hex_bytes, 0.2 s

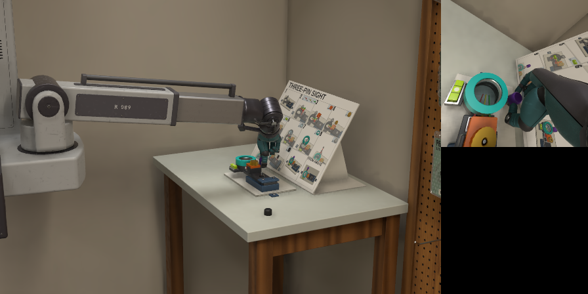R 136 696 2226, 0 100 0, 4 0 100, 5, tips 15 29 104, 18 66 105, 7 32 70, -8 28 65, -17 31 56. Base. Camera 733, 0 28 96, 100 0 0

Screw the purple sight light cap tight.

800800800800800800E678017D88007F2832805800800800800800800800800800800800800
